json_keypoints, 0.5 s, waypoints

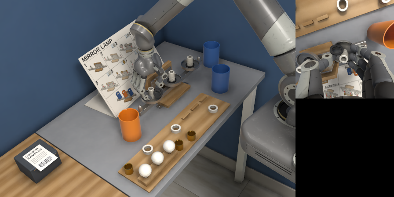R 623 117 123, 0 0 -100, 20 98 0, 37, tips 0 -37 176, 30 24 178, 0 23 178, -30 24 178. Base. Camera -240 796 948, 62 -48 -62, -66 -74 -9
{"arm": {"points": [622.9, 116.7, 243.0, 617.6, 88.9, 123.0, 628.8, 144.7, 123.1], "thumb": [0.0, -37.4, 176.0], "index": [30.3, 23.9, 177.6], "middle": [0.0, 22.8, 177.7], "ring": [-30.3, 23.7, 177.8]}, "base": [0.0, 0.0, 0.000]}

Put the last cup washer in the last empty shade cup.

{"arm": {"points": [623.1, 116.9, 238.0, 617.5, 87.0, 117.9, 629.5, 147.0, 118.0], "thumb": [0.0, -42.5, 176.0], "index": [30.3, 24.4, 177.7], "middle": [0.0, 23.1, 178.3], "ring": [-30.3, 23.9, 177.8]}, "base": [-0.1, 0.0, 0.000]}
